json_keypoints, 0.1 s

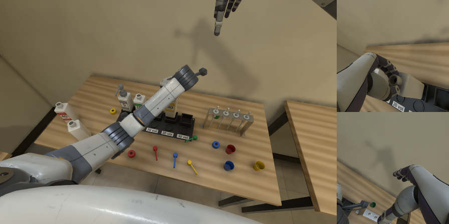R 624 -26 574, 0 0 -100, 100 0 0, 96, tips 15 -12 123, 21 106 124, 4 106 125, -13 107 122, -28 104 102. L 615 107 232, 2 2 -100, -74 -68 -2, 19, tips 15 -30 124, 25 -63 125, 7 -64 125, -10 -43 56, -22 -42 51. Base. Head 12 54. Camera 121 15 773, 58 13 -81, 22 -98 0
{"right": {"points": [623.9, -26.5, 693.7, 565.9, -26.5, 573.7, 681.9, -26.5, 573.7], "thumb": [14.9, -12.0, 123.1], "index": [21.1, 105.6, 124.2], "middle": [3.9, 106.3, 125.3], "ring": [-12.6, 106.7, 121.6], "little": [-28.1, 104.4, 102.2]}, "left": {"points": [613.3, 104.8, 352.1, 600.9, 93.6, 231.7, 629.4, 119.8, 232.6], "thumb": [15.5, -29.7, 124.3], "index": [24.9, -63.0, 125.4], "middle": [6.6, -63.9, 125.1], "ring": [-10.1, -43.1, 55.8], "little": [-22.1, -42.1, 50.8]}, "base": [0.0, 0.0, 0.000], "head": [0.218, 0.941]}

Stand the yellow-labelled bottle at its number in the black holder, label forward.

{"right": {"points": [624.4, -25.8, 693.1, 566.5, -25.9, 573.1, 682.5, -25.9, 573.2]}, "left": {"points": [611.6, 102.3, 343.2, 603.8, 96.1, 223.0, 621.3, 112.1, 223.4], "thumb": [18.4, -57.2, 113.7], "index": [21.9, -48.7, 120.3], "middle": [5.8, -50.0, 119.2], "ring": [-10.3, -43.4, 55.7], "little": [-21.7, -42.1, 50.7]}}
